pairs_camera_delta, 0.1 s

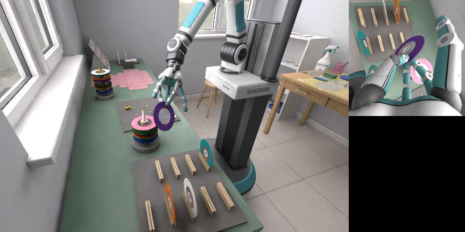R -32 -52 724, -18 97 -19, -72 0 70, 0, tips 0 -5 146, 89 -29 145, 6 7 147, -6 8 147, -89 -28 145. Base. Camera 606, 2 -84 -54

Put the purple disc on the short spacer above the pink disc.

position x=-8 y=-8 z=+13 rotation rx=-5.5 ry=+7.7 rz=-2.3 thumb thumb_x=+0 thumb_y=+13 thumb_z=-8 index index_x=+0 index_y=+0 index_z=+0 middle middle_x=-8 middle_y=-10 middle_z=-8 ring ring_x=+9 ring_y=-10 ring_z=-8 little little_x=+0 little_y=+0 little_z=+0 | base forward=+0 left=+0 turn_left=+0.0
